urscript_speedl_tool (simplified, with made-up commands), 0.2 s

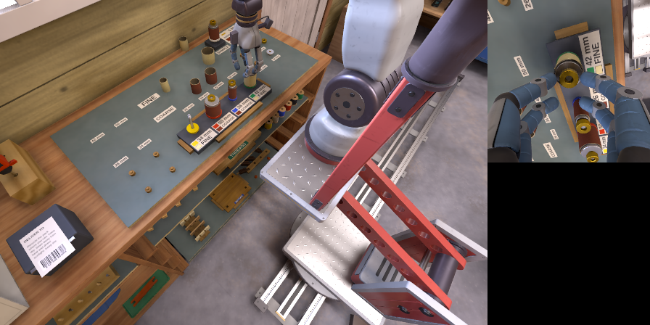R 11 507 653, 1 100 0, 57 -1 -82, 29, tips 18 -22 147, 18 23 147, -18 22 147, -18 -22 146. Base. Camera 1444, 1 87 49, 100 -1 0

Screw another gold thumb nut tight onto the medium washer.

speedl(in_tool([0.000, 0.000, 0.000, 0.00, 0.00, 0.11]), a=5)
rq_move(202)
set_thumb([0.000, 0.012, 0.000])
set_index([0.000, -0.009, 0.000])
set_middle([0.000, -0.007, 0.001])
set_ring([0.000, 0.000, 0.000])
set_base([0.000, 0.000, 0.00])
